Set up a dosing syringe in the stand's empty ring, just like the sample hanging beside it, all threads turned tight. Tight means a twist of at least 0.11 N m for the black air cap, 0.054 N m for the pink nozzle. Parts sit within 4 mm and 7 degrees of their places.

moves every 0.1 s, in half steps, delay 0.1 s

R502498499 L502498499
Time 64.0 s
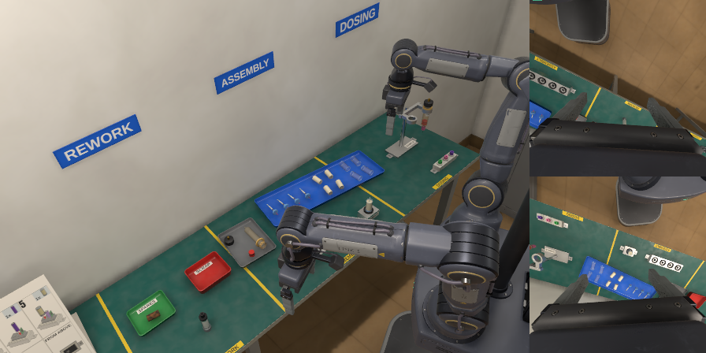C543 R582699517500600500453500412110e656651494 L498719384500600500454500411110e572653358

B501502498
B505509493
B511518486
B518528479
R497500495 B523536473
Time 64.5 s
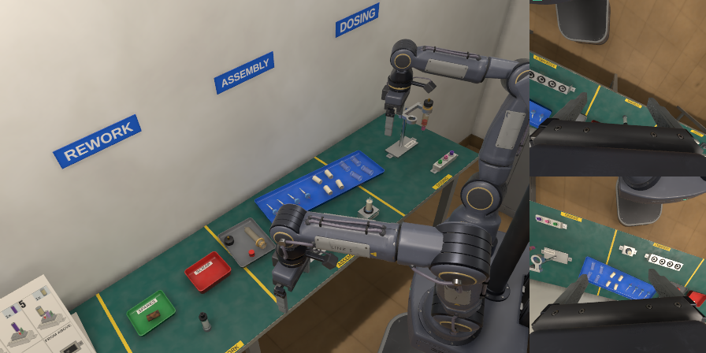C543 R578699515500600500449500414110e652651489 L489719385500600500450500414110e563653356

B528543467
B532549462
B535553459
B537557456
B540560454
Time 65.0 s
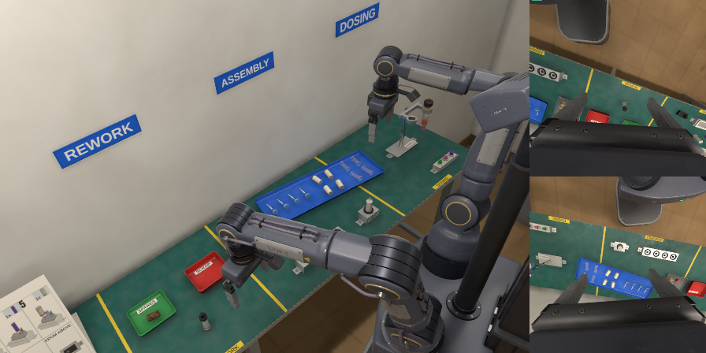C543 R566699507500600500439500421110e635651472 L461719390500600500439500420110e529653352

B540561453
B539558455
B538558455
B535553459
L504498499 B531548463
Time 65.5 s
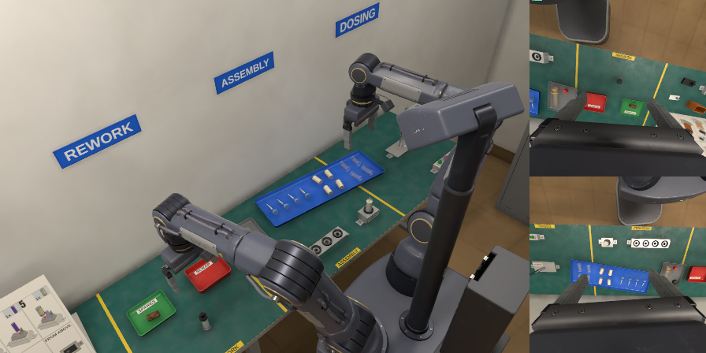C543 R548699500500600500426500432110e612651455 L424719403500600500427500432110e488653353

R507498500 B528542467
B522534473
B516526480
B510517487
B505508494
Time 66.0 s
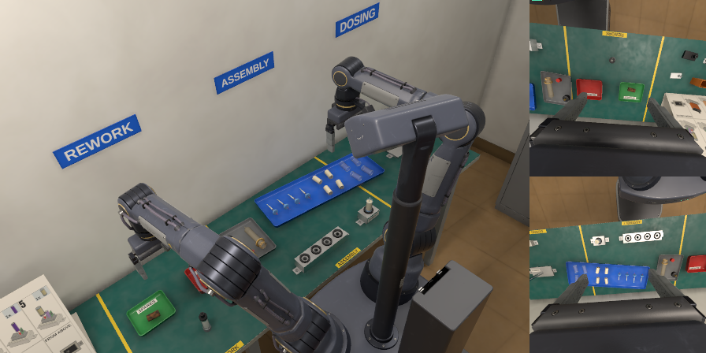C543 R540699498500600500421500438110e598651447 L409719411501600500422500438110e466653357

hold
hold
hold
hold
R492508496500492500475 L499504503500500500479
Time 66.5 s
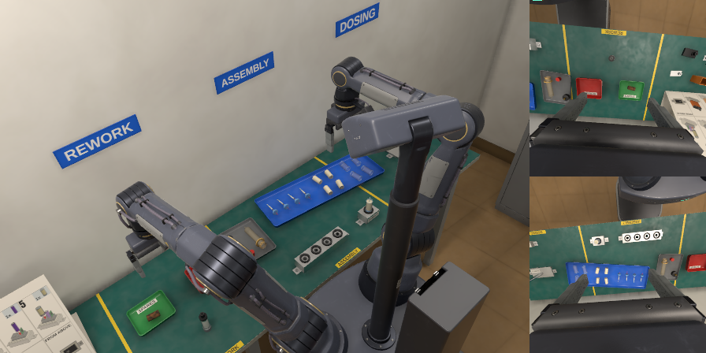C543 R540699498500600500421500438110e598651447 L409719411500600500422500438110e465653357

R480518492500482500460 L502508506500500500460
R461532485500466500460 L501516512500500500460
R445546479500450500460 L498524518500502500460
R430560474500436500460 L497532524500502500460
R422568472501430502460 L497534528500502500471
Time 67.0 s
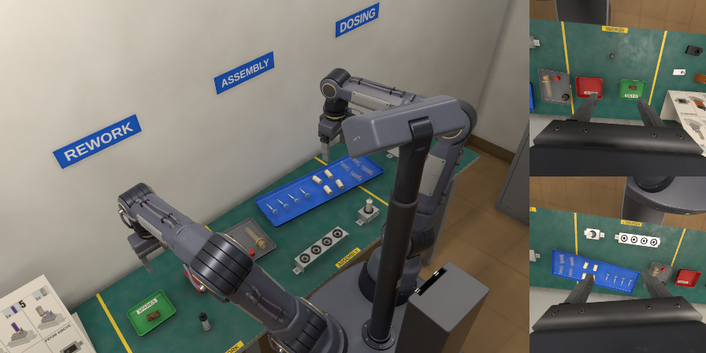C543 R526710494501600500452500412069e594652453 L408725416501600500421500439052e463653360

R417572469501424502461 L498536530
R417572469500424500500 L498538530
R417572469500424500500 L497538528501502502500
R414574468498422501500 L495538529
R417572469499424503500 L497536528
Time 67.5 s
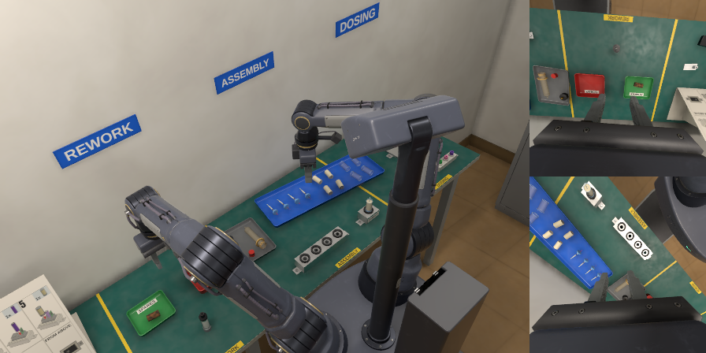C543 R507727487501600500511500401034e581655467 L407734423500600500420500440044e458655366

R418572470501424502500 L497536528500502500500
R415572470501424502500 L497536531
R415570470500426500500 L497536531
R415572470498424501500 L498538530
R415574470499422503500 L497538528500502500500
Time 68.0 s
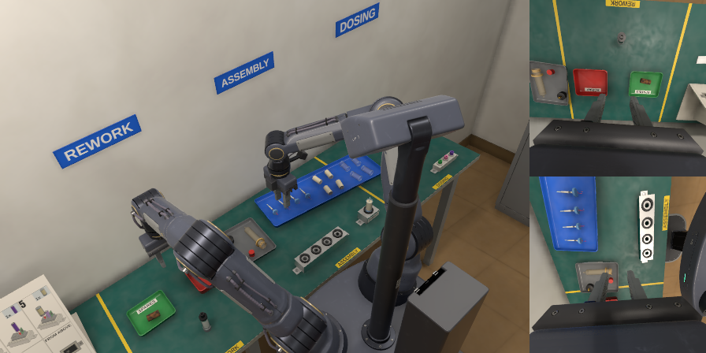C543 R485746480501600500571499430034e559664480 L406744431500600500420500440044e452658374

R417572469501424502500e408564539 L497538528
R418574470501426502500e408568532 L498536530
R427578474501434502500 L498536530501502502500
R438582479501442502500 L498536530
R456578484501456502500 L498532526
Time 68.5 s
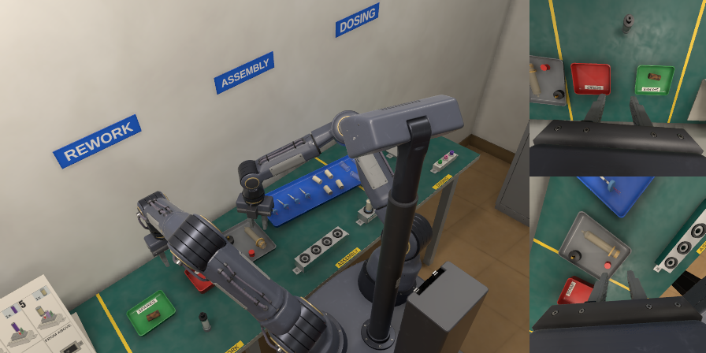C543 R465766473500600500599500484034e537681487 L405754439500600500419500442044e447663381

R473570492498472501500 L498526523
R489554495 L501518516500502500500
R499540498501496502500 L501512512
R503518501501500502500 L501504504
hold
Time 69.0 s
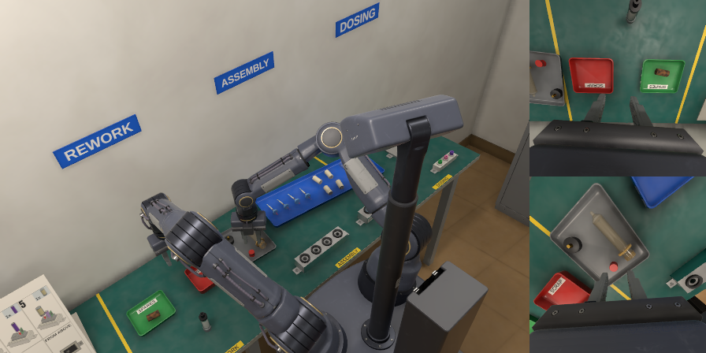C543 R461779471500600500600500497034e530688488 L404759443500600499418500443044e445665385

R503498501
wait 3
L504498499
R504496499 L506496498
hold
hold
